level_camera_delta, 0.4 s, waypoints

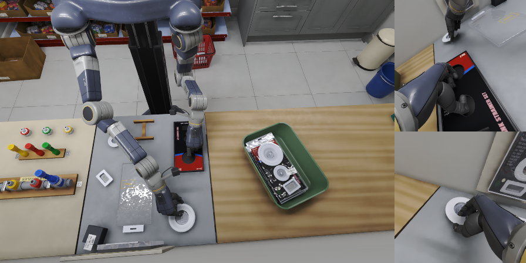R -48 927 122, 50 87 -2, 5 -5 -100, 11, tips 15 27 124, 15 64 126, 7 44 68, -10 41 61, -21 40 55. L -26 941 393, -16 99 -3, -5 2 100, 30, tips 16 -16 107, 16 -78 107, 6 -44 74, -9 -40 66, -21 -39 59. Base. Camera 951, 2 89 45, 100 -2 0

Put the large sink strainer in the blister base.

R503471535501504500489t500505499i500495499m500500500r500500500l500500500 L500500500t500501500i500500500m500500500r500500500l500500500 B500500500
